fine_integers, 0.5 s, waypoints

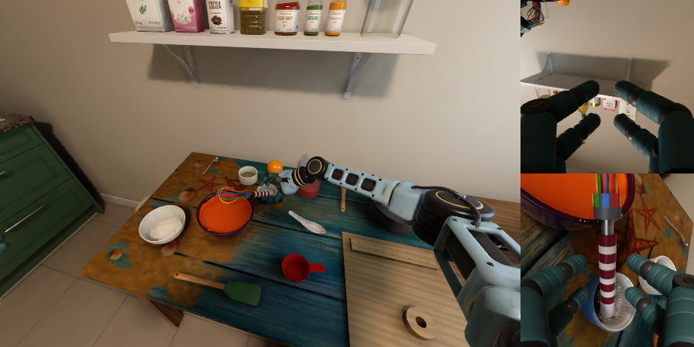R 633 -158 870, 39 65 -65, 84 5 55, 36, tips 19 -26 131, 19 26 131, -19 26 131, -19 -26 131. L 473 479 1023, 71 -70 0, 70 71 0, 13, tips 19 14 131, 19 -15 131, -19 -14 131, -19 15 131. Base. Camera 137 -18 1389, 74 -17 -65, -22 -97 0
63328,-15846,86954,-16863,-22085,-12616,3582,1856,-2633,13084,1857,2569,13124,-1857,2608,13120,-1857,-2572,13058,47335,47905,102338,6056,14851,-6103,1281,1896,1426,13058,1857,-1476,13075,-1857,-1443,13112,-1857,1456,13063,0,0,0

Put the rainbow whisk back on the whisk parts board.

63944,-14913,86095,-16858,-21951,-12628,3613,1856,-2572,13043,1857,2621,13056,-1857,2561,13068,-1857,-2604,13065,47339,47899,102343,6060,14846,-6101,1261,1893,1436,13062,1857,-1488,13080,-1857,-1420,13073,-1857,1484,13073,-15,-8,-1
